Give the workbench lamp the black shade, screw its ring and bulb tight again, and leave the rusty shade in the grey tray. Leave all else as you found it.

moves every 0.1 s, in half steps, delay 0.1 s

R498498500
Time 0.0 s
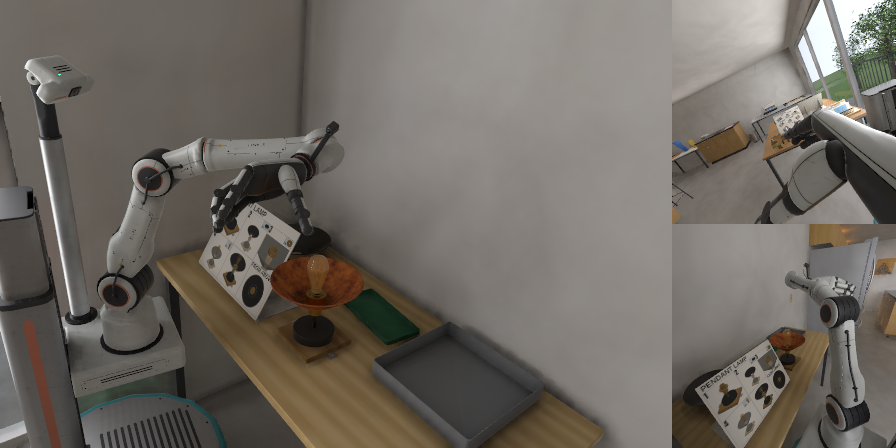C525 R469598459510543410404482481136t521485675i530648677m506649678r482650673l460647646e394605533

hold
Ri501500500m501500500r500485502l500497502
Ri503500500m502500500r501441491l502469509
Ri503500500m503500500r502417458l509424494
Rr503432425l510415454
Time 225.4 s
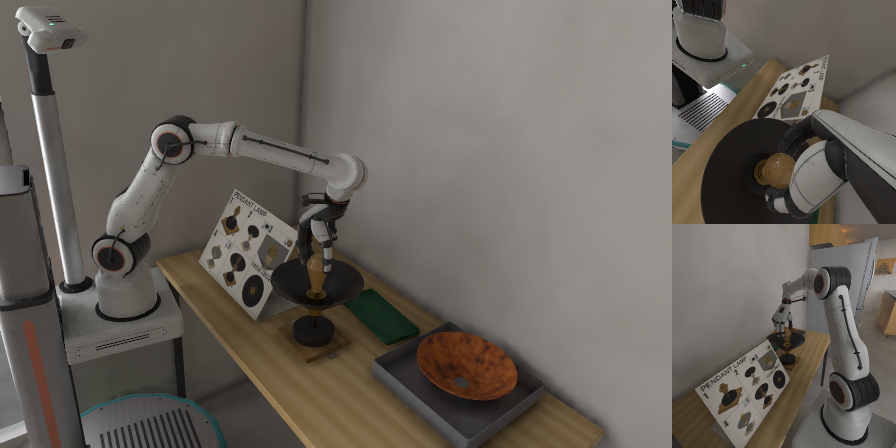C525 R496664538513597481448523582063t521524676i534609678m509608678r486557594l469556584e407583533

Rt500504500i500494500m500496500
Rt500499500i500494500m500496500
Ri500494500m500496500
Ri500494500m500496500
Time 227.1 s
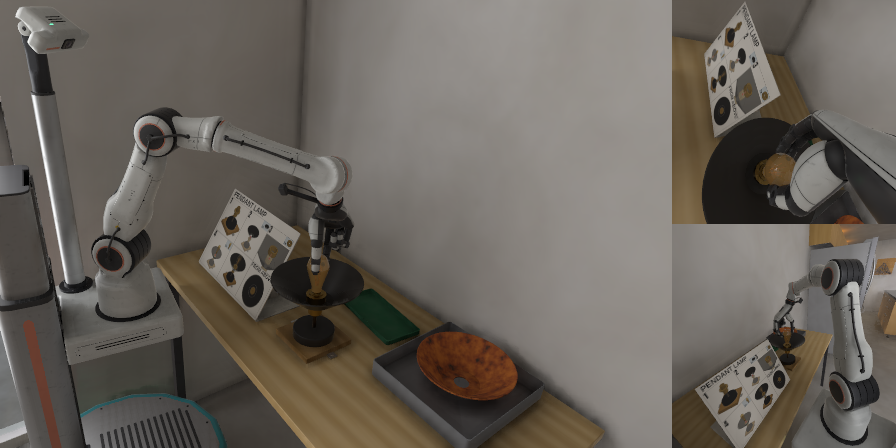C525 R496664538491597478532524592053t520527677i534600678m509602677r486558581l469559574e395578532

R499498494500582496500t504519497r500502499l500500498
R499500494498580496500
R497500494498578498500
R497500494498574498500r499502499
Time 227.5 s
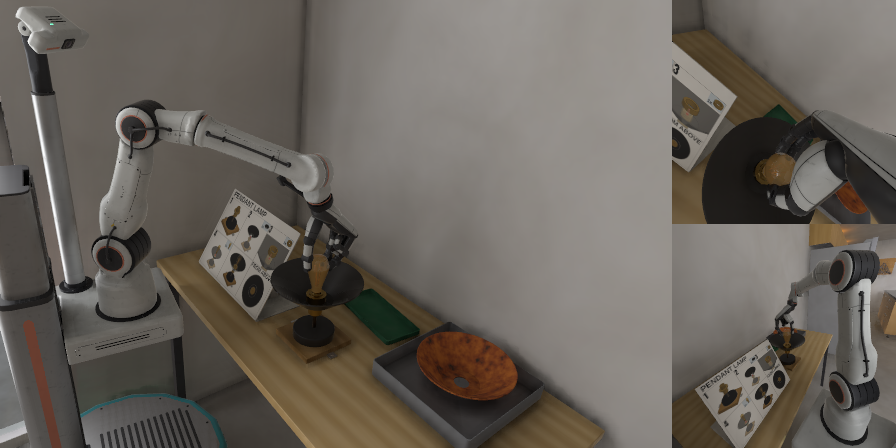C525 R497664538480597487579524557053t520527677i534601678m509603678r486560580l469559572e385575533

R495500494498570498500
R495500494496568498500
R493500495496568500500
R493500495498568500500
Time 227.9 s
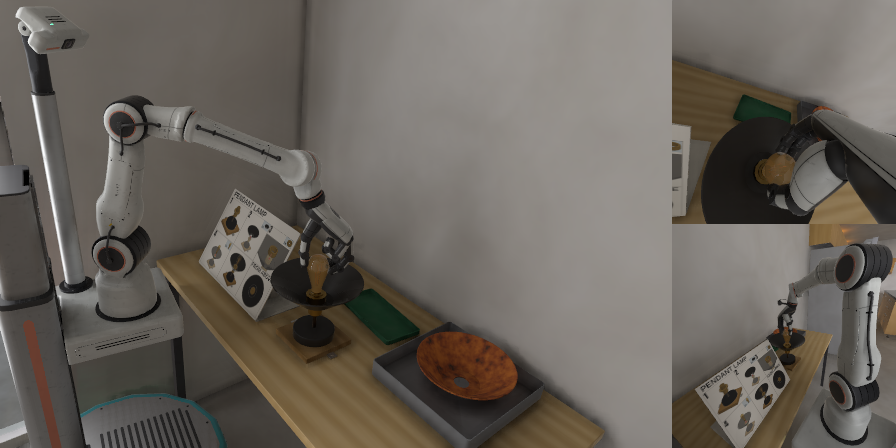C525 R497664537477597499597523509053t521528677i535601678m509603678r485561579l469559572e379574535

R493500495498570500500
R491500495496570500500
R491500495496570502500
R491500495498574502500
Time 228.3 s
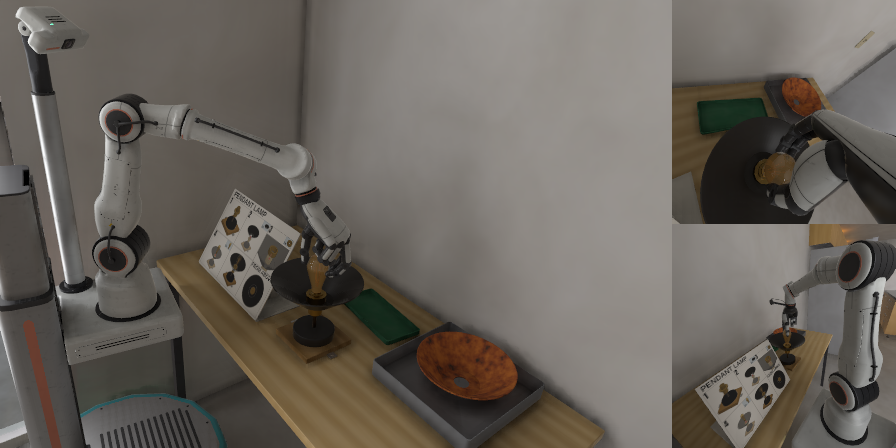C525 R497664537479597510590523464053t522528677i535602678m509603678r485561579l469559572e377574535

R492500497498578502500
R490500497498586502500
R490500497498596504500
R490500499498604504500
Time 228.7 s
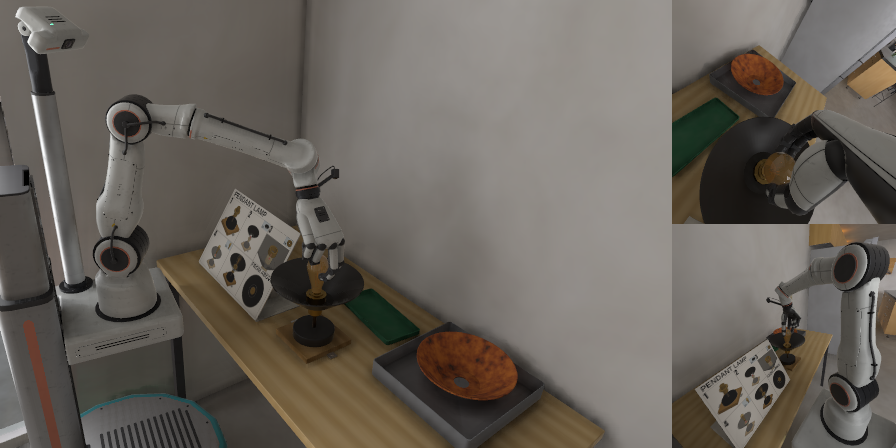C525 R496664536489597521552523418053t523528677i535602678m509603678r485561579l469559572e380574537

R490500501498604504500
R488500501500606504500
R490500503500604504500
R491500505500602504500
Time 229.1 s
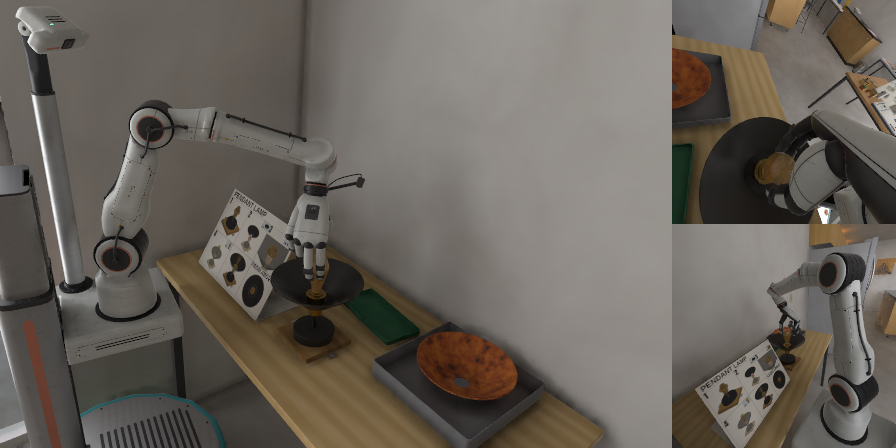C525 R496664536510597522468524408053t523528677i535601678m509602678r485561579l469559572e395578540

R491500505500604504500
R493500505502604504500
R495500507502604502500
R495500507502590502500t500518496
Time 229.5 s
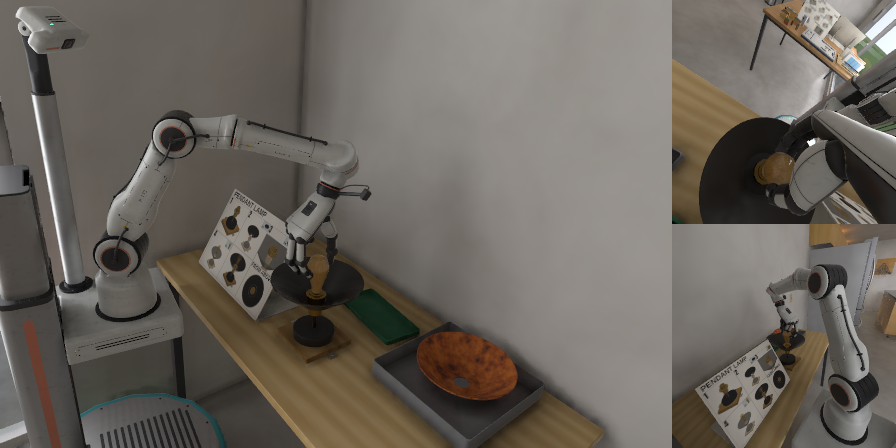C525 R496664537522597508411523460053t523527677i535601678m509602678r485561579l469559572e407583540

R496500504502568502500
R496498504502556500500
R496498504502552500500
R496498504502552500500
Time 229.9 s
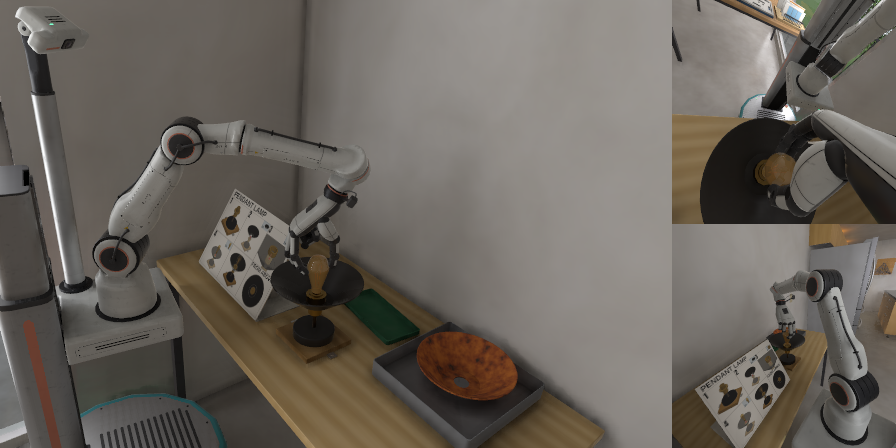C525 R495665537523597499403523500053t519527676i535600678m509602678r485561579l469559572e410585538

R499498506502552498500t505519497
R499498506502552498500
R498498504504550498500t508519497
R498498502504536498500
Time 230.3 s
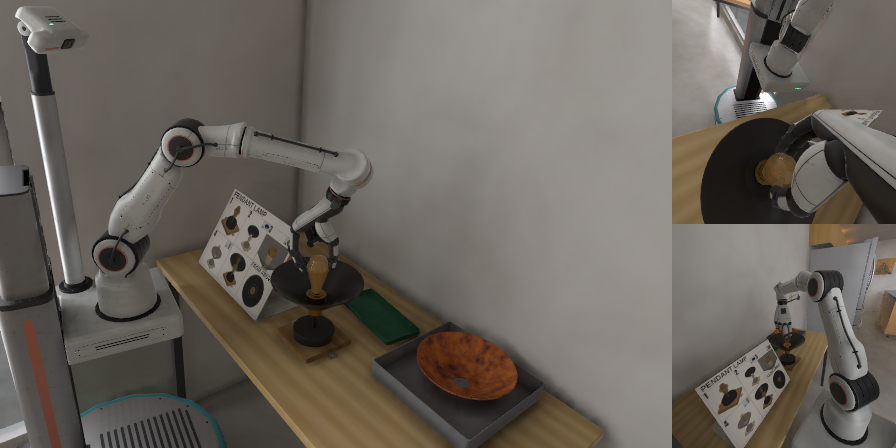C525 R495665537521597490410523537052t514527676i536600678m510602678r485561579l469559572e411586536

Rt514519497i496488497m499491497
hold
R498498496500502500500t515519497m499493498
hold
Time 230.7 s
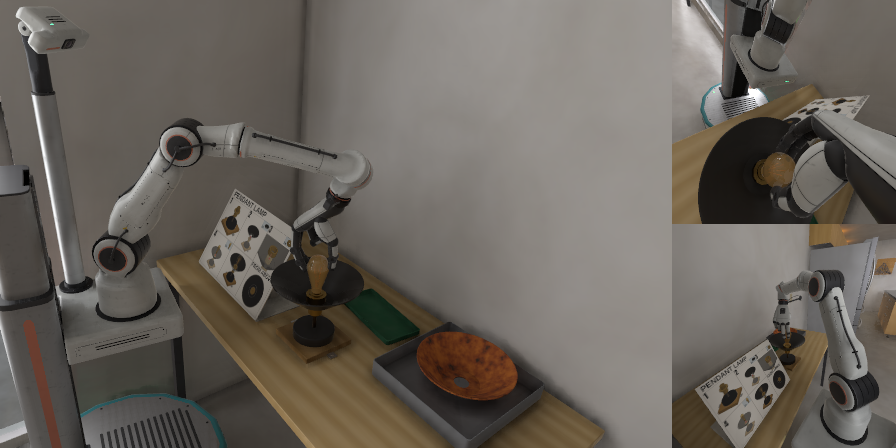C525 R495665538520597488415523547052t514527676i534600678m509600677r485561579l469559572e411586535

Rt514519497
Rt507509499i499494499m500497499
Rt499500500i500499500m501500500
Rt500499500i500501500m500501500
Rt500499500i500502500m500502500
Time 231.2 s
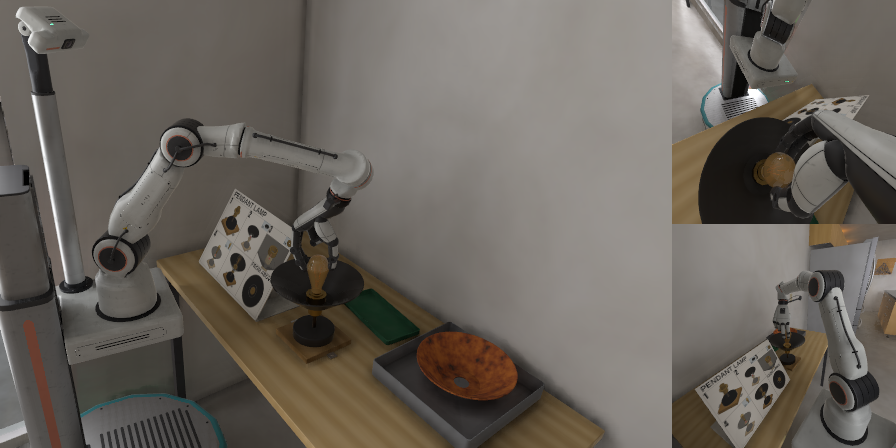C525 R495665538520597488415523547054t513526676i535601679m509601677r485561579l469559572e411586535

R498498496500500498500t501498500i500502500m500502500
Rt501497500i500503500m500503500
R498486498500498500500t504492500i499511499m500510500r500500504l500499502
R498468500t505488501i499515500m500517500r500499506l501497507
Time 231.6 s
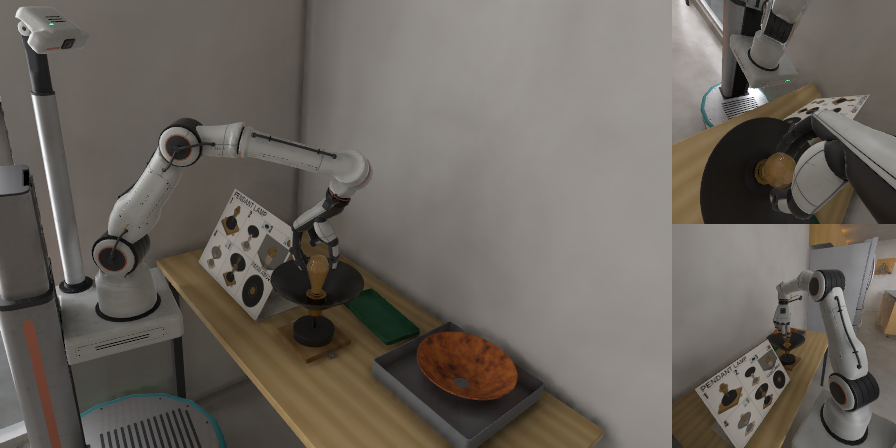C525 R495664537520597488415524547064t515522676i535607678m509607677r485561580l468559572e410585535

R498458500t505485501i499517500m500518501r500497510l501498505
R498454500t504484500i500516500m500517500r500498506l501498508
R493456493504500496500t502483500i500517500m500515500r500500503
R488460483511500491500t501488500i500513500m500512500r500500503l501499505
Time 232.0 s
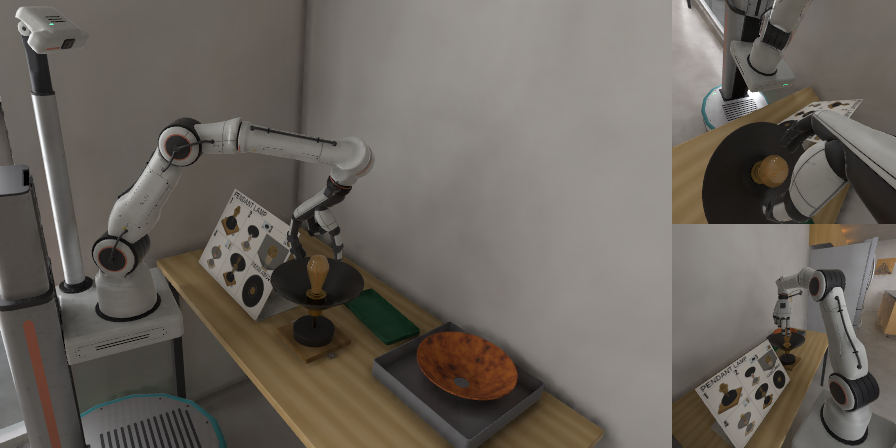C525 R495654537522597490415524547107t520501677i534630678m509630678r486559589l469555582e409584535

R481462472516498484500t501494500
R476464463522496479500l501500502
R471464459524496477500r500499502
R469466455525498475500
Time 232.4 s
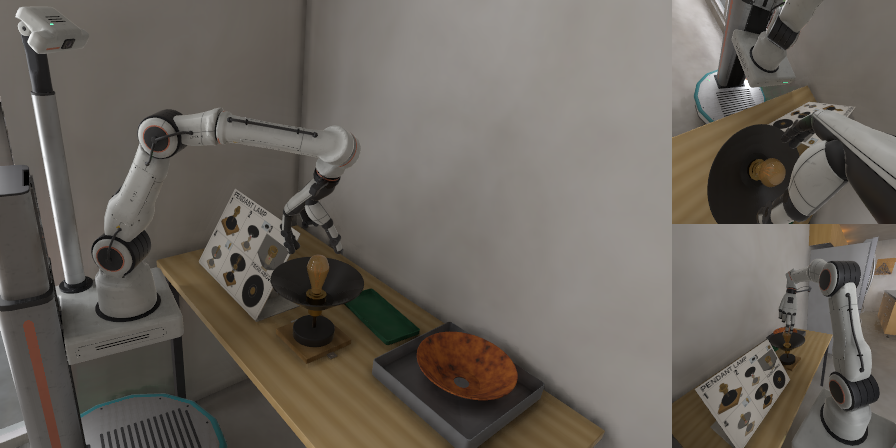C525 R492647532534594503417528549120t521496677i534637678m509637678r486558592l470555584e400580532

R469468455525496475500
R471468453524496477500
R471470453522496477500
R471472453524498477500
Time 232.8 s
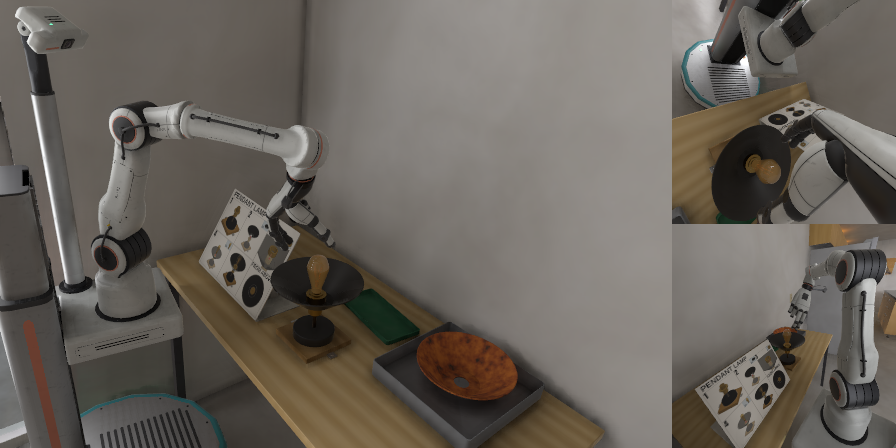C525 R486639521552582523422535553120t521495677i534637678m509637678r486557593l470555585e384575528

R471476457524498477500
R473480457522496477500
R478484464516496482500
R482486468513498488500
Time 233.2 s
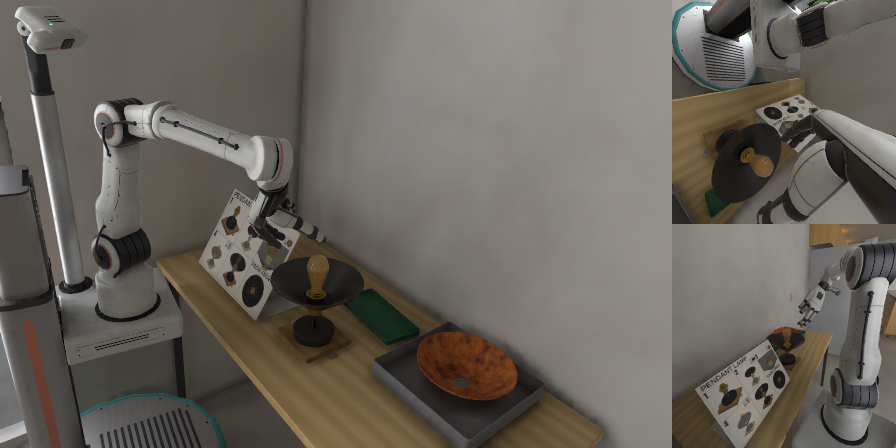C525 R481634513564567537427538557120t521495677i534637678m509637678r486557593l470555585e378574527

R488492479507500495500
R493496491502500498500
hold
R500500502
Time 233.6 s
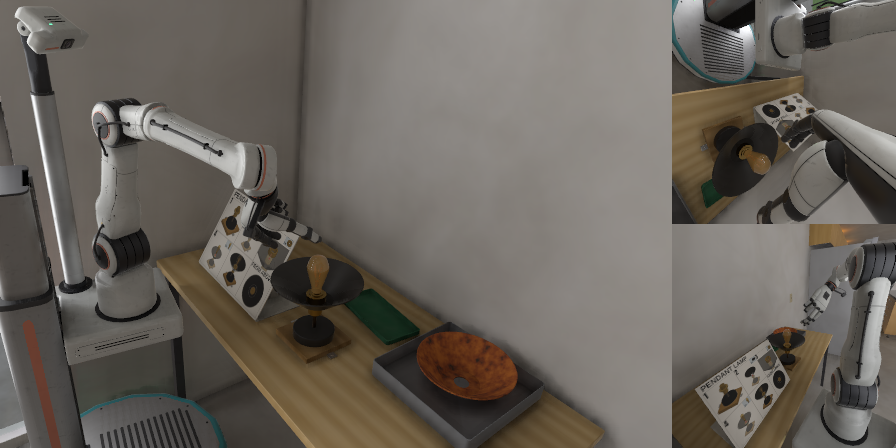C525 R479632510566564540428538558120t521495677i534637678m509637678r486557593l470555585e377574527

hold
hold
hold
hold
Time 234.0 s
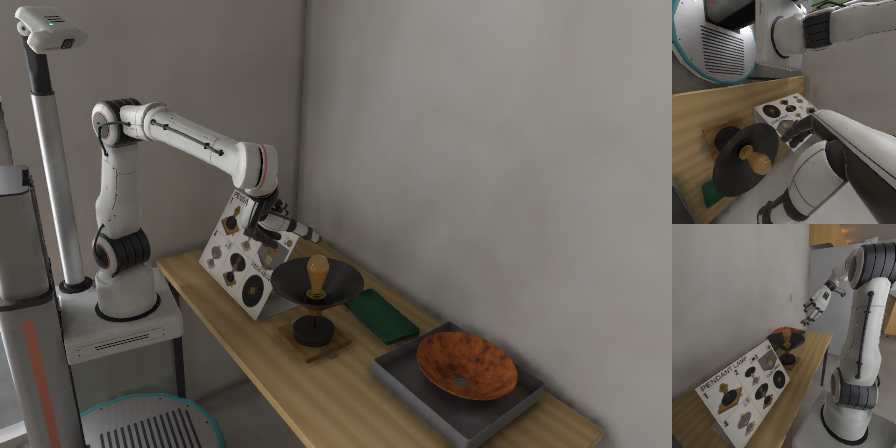C525 R480632510566564539428538558120t521495677i534637678m509637678r486557593l470555585e377574527

hold
hold
hold
hold
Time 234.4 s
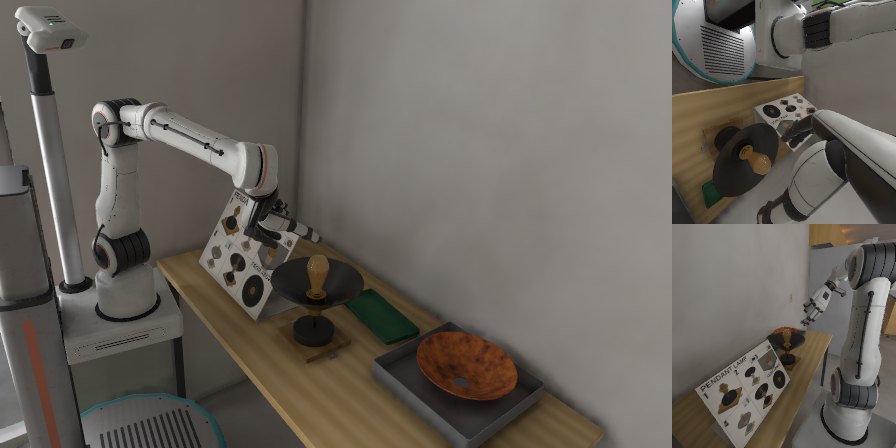C525 R480632510566564539428538558120t521495677i534637678m509637678r486557593l470555585e377574527

hold
hold
hold
hold
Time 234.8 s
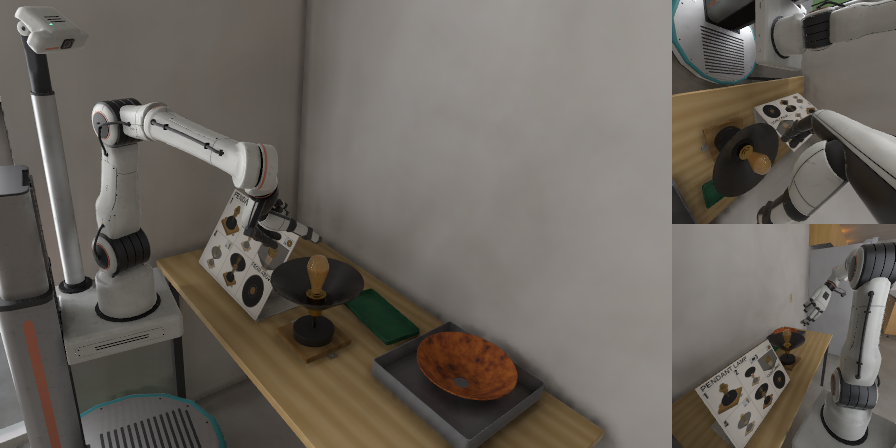C525 R480632510566564539428538558120t521495677i534637678m509637678r486557593l470555585e377574527

done
